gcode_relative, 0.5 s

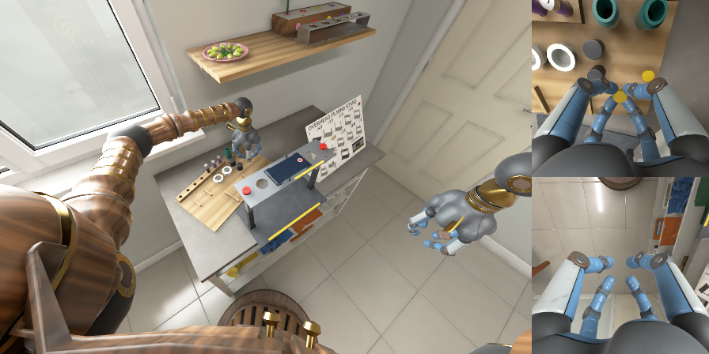R 426 -410 249, 0 0 -100, 100 2 0, 38, tips 0 -29 179, 28 0 179, 0 29 178, -28 0 179. L 781 252 76, 1 0 -100, 91 41 0, 19, tips 0 19 177, 20 1 176, 1 -19 176, -18 -1 176. Base. Camera 111 14 809, 60 13 -79, 21 -98 0

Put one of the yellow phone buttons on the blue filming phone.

T1 G91 G1 X-0.3 Y0.0 Z0.1 A0.0 B0.0 C0.0 S38.1
T2 G91 G1 X-71.5 Y-54.2 Z60.3 A0.0 B0.0 C0.0 S3.7
